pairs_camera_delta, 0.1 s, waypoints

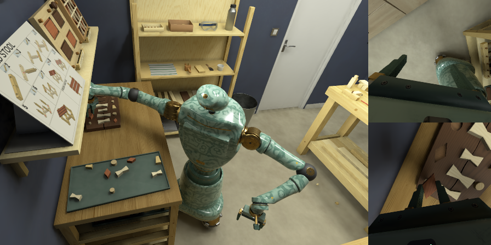R -618 -57 1391, -25 67 70, 52 -52 68, 32. L 362 564 1193, -8 76 64, -90 -33 28, 110. Base. Camera 1869, 8 -76 -64

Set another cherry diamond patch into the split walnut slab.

R: position x=-8 y=-15 z=+17 rotation rx=-0.1 ry=+3.5 rz=+3.4 grip=-32 | L: position x=+1 y=+0 z=-1 | base forward=+0 left=+0 turn_left=+0.0
